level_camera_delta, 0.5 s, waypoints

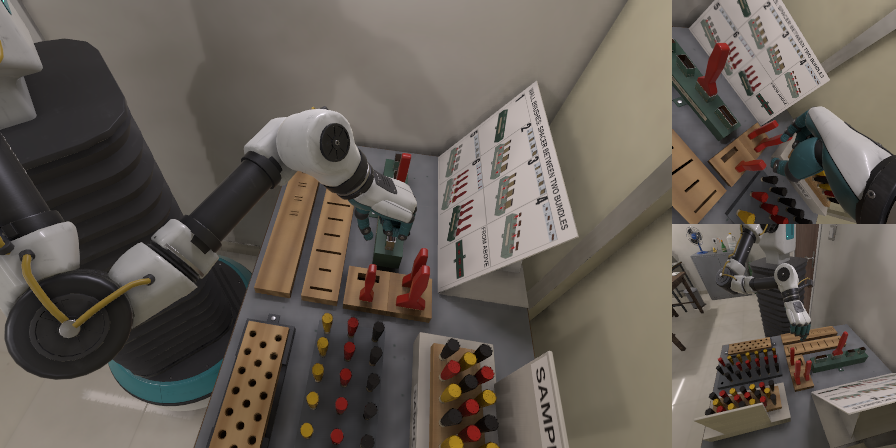R 91 499 344, 2 99 -13, 99 0 15, 17, tips 15 25 125, 15 70 126, 6 43 74, -10 40 66, -21 39 59. Base. Camera 704, 2 81 58, 100 -3 0

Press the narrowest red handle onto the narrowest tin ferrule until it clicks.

R492565476499536500499t500500500i500500500m500500500r500500499l500500500 B500500500
